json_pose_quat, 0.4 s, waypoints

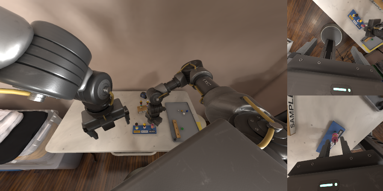R 385 -255 106, 0 0 -100, -95 -32 0, 32. L 317 -10 430, 0 0 -100, 0 -100 0, 110. Base. Camera 121 -38 780, 60 -32 -73, -47 -88 0
{"right": {"position": [0.385, -0.255, 0.106], "rotation": [0.000, -0.812, 0.583, -0.001], "gripper": 0.032}, "left": {"position": [0.317, -0.010, 0.430], "rotation": [0.000, -1.000, 0.000, 0.000], "gripper": 0.110}, "base": [0.000, 0.000, 0.000]}

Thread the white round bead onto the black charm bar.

{"right": {"position": [0.385, -0.276, 0.148], "rotation": [0.001, -0.821, 0.571, -0.001]}}
